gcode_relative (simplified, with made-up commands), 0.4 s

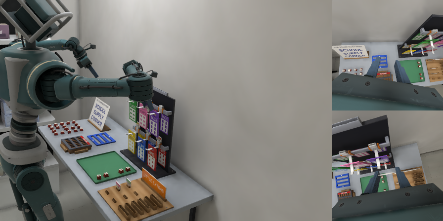R 487 -170 378, 46 0 -89, 0 -100 0, 43. L 443 325 416, 56 -16 -82, -27 -96 0, 40. Base. Camera -289 -1354 866, 56 76 -34, 82 -57 7

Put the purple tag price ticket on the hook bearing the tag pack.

T1 G91 G1 X71.9 Y26.5 Z23.3 A-0.1 B0.5 C0.0 S38.8
